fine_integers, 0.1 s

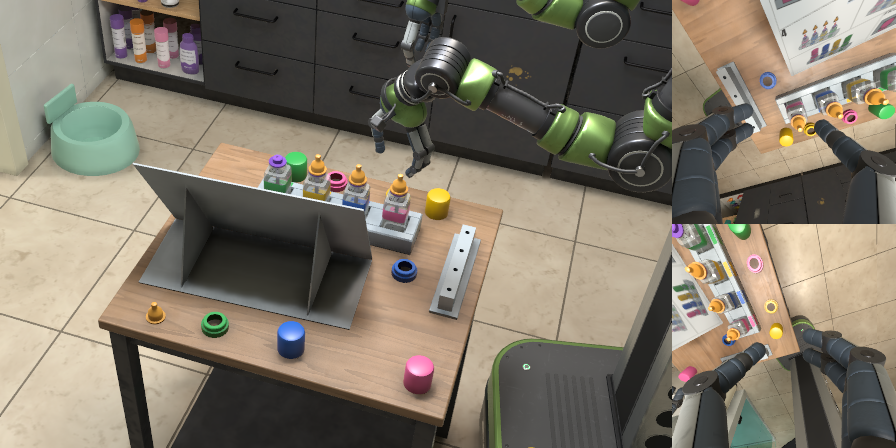R 524 -159 340, 0 0 -100, -43 -90 0, 39, tips 0 -28 145, 12 28 147, -12 27 147. L 547 86 270, 0 0 -100, 78 -63 0, 64, tips 0 41 145, 12 -40 146, -12 -40 146. Base. Camera 577 1404 1299, 4 -74 -68, -99 -10 4
52381,-15865,34008,30644,-6894,-49,3876,0,-2829,14507,1152,2773,14655,-1152,2742,14650,54678,8609,27021,28319,13550,4,6443,0,4136,14506,1151,-4021,14637,-1152,-4011,14638,0,0,0

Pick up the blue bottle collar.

52386,-15860,34019,30637,-6892,-42,3893,0,-2834,14503,1151,2778,14681,-1152,2729,14654,52314,10322,20260,28083,14044,-7,6488,0,4160,14507,1151,-4104,14625,-1152,-4044,14641,-3,-9,-3
